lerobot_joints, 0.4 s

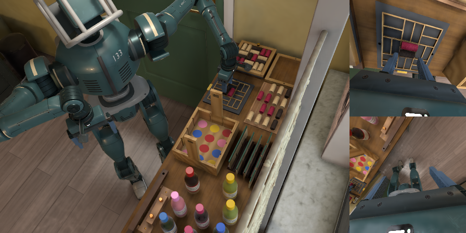R joints 116 39 -86 119 -63 97 -97, 333 -115 352, 0 0 -100, 0 -100 0, 110. L joints 94 127 -121 126 74 -67 37, 159 477 61, 2 -6 -100, 58 -81 6, 51. Torso joints 489. Base. Camera 968 6 1221, -55 13 -82, 42 90 -13
{"right_j1.pos": 115.5, "right_j2.pos": 38.7, "right_j3.pos": -86.3, "right_j4.pos": 119.3, "right_j5.pos": -62.8, "right_j6.pos": 96.9, "right_j7.pos": -97.1, "right_grip.pos": 100, "left_j1.pos": 93.6, "left_j2.pos": 127.4, "left_j3.pos": -121.2, "left_j4.pos": 126.2, "left_j5.pos": 74.1, "left_j6.pos": -67.3, "left_j7.pos": 37.1, "left_grip.pos": 46, "t1.pos": 488.9, "forward.pos": 0.0, "left.pos": 0.0, "turn_left.pos": 0.0}

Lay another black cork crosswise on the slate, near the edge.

{"right_j1.pos": 115.5, "right_j2.pos": 38.7, "right_j3.pos": -86.4, "right_j4.pos": 119.3, "right_j5.pos": -62.9, "right_j6.pos": 96.9, "right_j7.pos": -97.1, "right_grip.pos": 100, "left_j1.pos": 95.6, "left_j2.pos": 116.4, "left_j3.pos": -118.8, "left_j4.pos": 113.2, "left_j5.pos": 80.5, "left_j6.pos": -68.7, "left_j7.pos": 34.6, "left_grip.pos": 46, "t1.pos": 488.9, "forward.pos": -0.1, "left.pos": 0.1, "turn_left.pos": 0.0}
